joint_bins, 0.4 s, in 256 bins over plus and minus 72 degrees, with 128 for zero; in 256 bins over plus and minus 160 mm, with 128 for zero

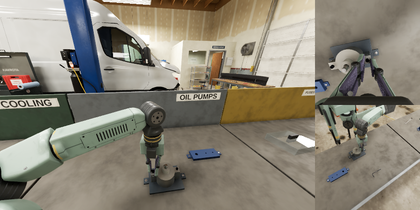R joints -61 112 65 125 58 96 -56, 559 -53 71, 0 0 -100, 25 97 0, 15. Torso joints 575. Base. Camera 248 -16 465, 92 -16 -35, -17 -98 0

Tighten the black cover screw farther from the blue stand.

127 127 128 129 128 128 40 32 129 128 128 128
